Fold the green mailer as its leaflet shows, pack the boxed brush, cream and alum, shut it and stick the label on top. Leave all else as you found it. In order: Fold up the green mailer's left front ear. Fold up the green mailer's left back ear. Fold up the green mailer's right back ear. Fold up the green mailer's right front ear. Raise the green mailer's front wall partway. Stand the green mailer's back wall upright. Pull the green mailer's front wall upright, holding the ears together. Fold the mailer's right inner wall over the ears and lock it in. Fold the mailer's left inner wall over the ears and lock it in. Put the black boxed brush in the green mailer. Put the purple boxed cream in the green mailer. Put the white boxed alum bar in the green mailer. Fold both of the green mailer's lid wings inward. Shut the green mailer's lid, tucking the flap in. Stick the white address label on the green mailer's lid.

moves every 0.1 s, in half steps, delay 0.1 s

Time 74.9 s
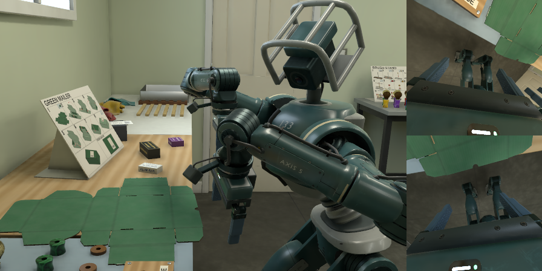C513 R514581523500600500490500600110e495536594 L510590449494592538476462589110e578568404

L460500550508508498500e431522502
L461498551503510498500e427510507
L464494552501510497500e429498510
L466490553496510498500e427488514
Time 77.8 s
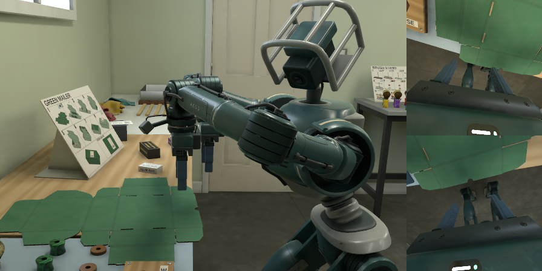C513 R502589530500600500490500599070e492543603 L488587492500600500489500599071e527541428

R432540538 L500544558
R432538538 L500544558e467504538
R451528527 L500532542
R479512512 L500512519
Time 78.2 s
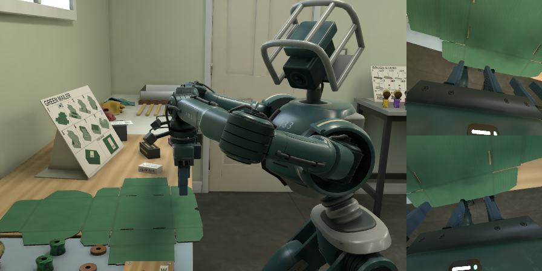C513 R487597539500600500489500599046e492551613 L488597505501600499489501599045e519543437

hold
hold
R502500499500498500500
hold
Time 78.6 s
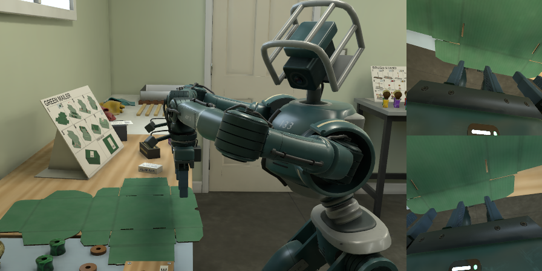C513 R484599541500600500490500599046e492552614 L488599507500600500489500599045e518543438

hold
R500506500 L500506500
R500536500 L498538501
R500568500e496528505 L497570499
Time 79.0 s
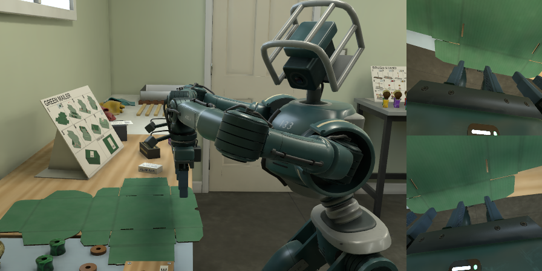C513 R484600540500600500489500599046e492554614 L488600507500600500489500599045e517545438

R498572501 L497572499
R498558501 L500558500
R500546500 L501546502501498502500
R500536500 L500536500
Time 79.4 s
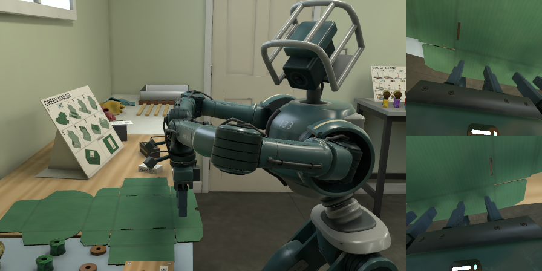C513 R484613541500600500489500599046e491559614 L488613507500600500489500599045e516550438

R500520500 L500520500500500500500
hold
R499508510 L499510510
R498508520 L497510523
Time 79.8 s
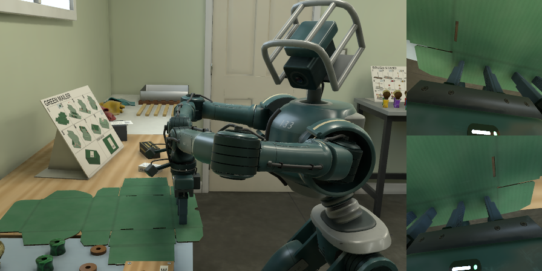C513 R484618541500600500489500599046e491561614 L488617507500600500488500599045e515552438

R496508528 L497510530
R496508528 L496510528
R496508521500500500500 L497510518
hold
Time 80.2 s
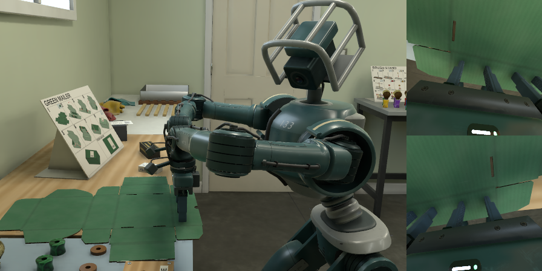C513 R484618545500600500488500599045e492561619 L487617512500600500488500599046e512552443

hold
hold
R498510504 L500484500e505484497
R498512504 L501462490
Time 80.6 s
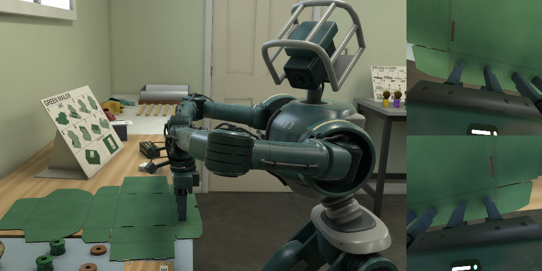C513 R484618545500600500488500599045e492561619 L487617512500600500489500599045e512552443

L504460456504500500500
L510478419507500500500
L512490404508500502500
L511498405508500502500
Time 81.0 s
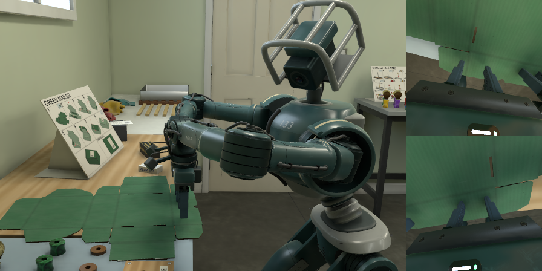C513 R484618545500600500488500599045e492561619 L489610500499600504488496599045e520550433

L509512418507500500500e568516438
L508524435504500500500
L503530466
L500534493
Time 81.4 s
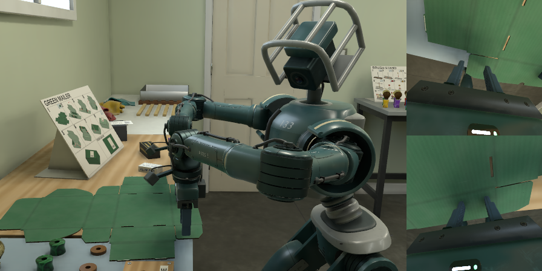C513 R484618545500600500488500599045e492561619 L491613483498600509488491599045e535554418

L499524503
L498508501
hold
hold
L496504509
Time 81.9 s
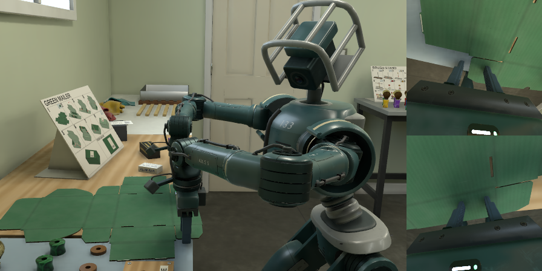C513 R484618545500600500488500599045e492561619 L491617483499600508488492599045e535556418

L497506518
L496508524502500499500
L496510524
R498512504 L497510518
